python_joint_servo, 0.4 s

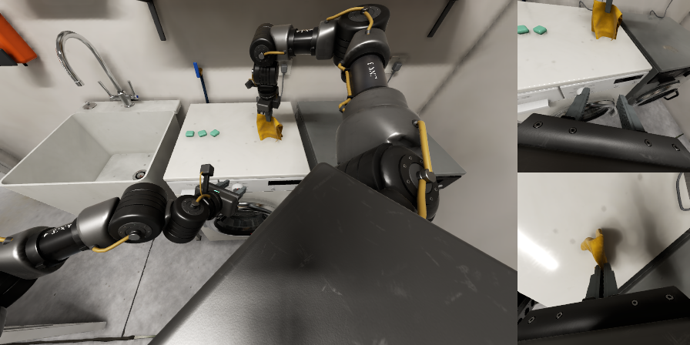R joints 116 60 -124 94 -82 -2 101, 503 -558 115, 8 -23 -97, 32 -91 24, 3. L joints 76 -4 -93 116 -42 -47 -70, 357 -221 104, 25 -78 -58, -95 -31 0, 50. Torso joints 717. Camera 101 -56 556, 42 -45 -79, -73 -68 0
right.servo_j([2.031, 1.054, -2.156, 1.636, -1.426, -0.033, 1.765])
right.gripper.move(0.003)
left.servo_j([1.324, -0.067, -1.620, 2.025, -0.742, -0.822, -1.218])
left.gripper.move(0.050)
torso.move(0.717)

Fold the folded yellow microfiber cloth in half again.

right.servo_j([2.110, 1.043, -2.216, 1.594, -1.401, 0.213, 1.719])
right.gripper.move(0.002)
left.servo_j([1.324, -0.068, -1.620, 2.024, -0.742, -0.820, -1.218])
